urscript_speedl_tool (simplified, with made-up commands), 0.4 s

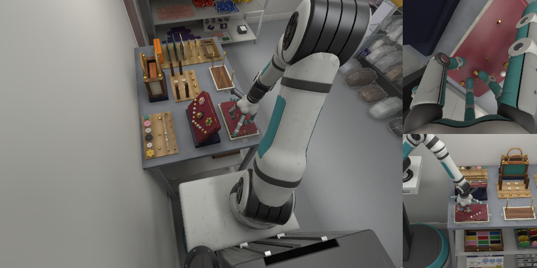R 193 746 523, -22 97 -1, 97 22 -3, 38, tips 0 -27 146, 111 -36 131, 16 22 147, -16 22 146, -113 -37 129. Base. Head -12 60. Camera 825, 0 87 50, 100 0 0

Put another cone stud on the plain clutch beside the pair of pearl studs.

speedl(in_tool([0.000, 0.021, -0.018, 0.68, -0.07, -0.14]), a=5)
rq_move(193)
set_thumb([0.000, 0.000, 0.000])
set_index([0.000, 0.000, 0.000])
set_middle([0.000, 0.000, 0.000])
set_ring([0.000, 0.000, 0.000])
set_little([0.000, 0.000, 0.000])
set_base([0.000, 0.000, 0.000])
set_head([0.00, 0.00])
